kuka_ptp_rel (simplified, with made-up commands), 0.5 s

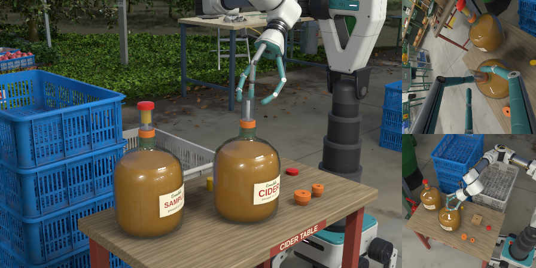R joints 92 20 -82 101 -130 78 66, 645 113 341, 68 21 -70, -67 -20 -71, 47, tips 0 9 194, 35 20 200, -35 20 199. Torso joints 350. Camera 1658 1057 691, -63 -71 -32, -75 66 0

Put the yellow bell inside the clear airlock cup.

PTP_REL {A1 0.03, A2 0.02, A3 0.01, A4 -0.03, A5 0.06, A6 -0.02, A7 -0.03}
GRIP(48.3)
SET_thumb({thumb_x 0.0, thumb_y -21.0, thumb_z 8.5})
